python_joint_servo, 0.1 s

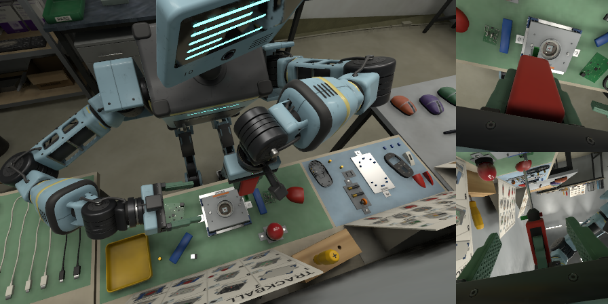R joints 91 66 -53 122 -41 46 -57, 439 -127 179, 1 97 -24, -100 1 0, 86. L joints 155 15 -94 94 122 -92 78, 444 15 228, -3 -1 -100, -1 -100 1, 42. Torso joints 304. Base. Camera 639 -105 727, -50 17 -85, 29 96 3
right.servo_j([1.594, 1.146, -0.929, 2.130, -0.722, 0.801, -0.990])
right.gripper.move(0.086)
left.servo_j([2.708, 0.268, -1.641, 1.642, 2.136, -1.609, 1.359])
left.gripper.move(0.042)
torso.move(0.304)
base.move(0.000, 0.000, 0.000)

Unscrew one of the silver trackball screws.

right.servo_j([1.595, 1.146, -0.930, 2.130, -0.723, 0.801, -0.989])
left.servo_j([2.706, 0.269, -1.642, 1.644, 2.133, -1.608, 1.359])
left.gripper.move(0.029)
